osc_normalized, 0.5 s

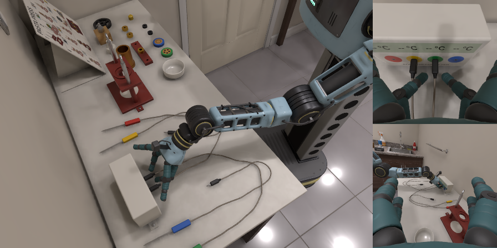R 543 -240 347, 13 99 -7, 97 -11 20, 112, tips 19 -66 131, 19 66 131, -19 66 131, -19 -66 131. L 716 270 55, 74 23 -63, 30 -95 0, 112, tips 19 92 115, 19 -92 115, -19 -20 131, -19 20 131. Base. Camera 647 591 757, -8 -55 -83, -97 22 -5

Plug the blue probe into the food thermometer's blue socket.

[0.000, 0.000, 0.000, 0.000, 0.000, 0.000, -1.00, 0.000, 0.000, 0.000, 0.000, 0.000, 0.000, 0.000, 0.000, 0.000, 0.000, 0.000, 0.000, -0.359, 0.047, 0.188, 0.002, 0.001, -0.031, -1.00, 0.000, 0.000, 0.000, 0.000, 0.000, 0.000, 0.000, 0.000, 0.000, 0.000, 0.000, 0.000, 0.000, 0.000, 0.000]
